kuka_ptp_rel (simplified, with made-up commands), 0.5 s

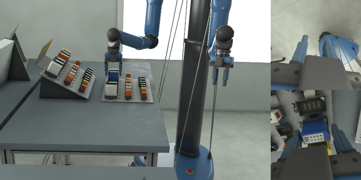R joints 4 -4 114 0 -110 -45, 403 -238 59, 0 0 -100, 65 -76 0, 68. L joints 31 -6 131 0 -114 -25, 361 384 143, 17 10 -98, 12 -99 -8, 36. Torso joints 766. Base. Camera 1664 949 588, -73 -59 -34, -64 77 4

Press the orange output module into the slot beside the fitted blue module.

R: PTP_REL {A1 2.35, A2 0.17, A3 6.25, A4 -0.12, A5 -3.56, A6 -2.90}
R: GRIP(72.0)
L: PTP_REL {A1 -0.11, A2 0.02, A3 -0.09, A4 -0.06, A5 0.06, A6 0.08}
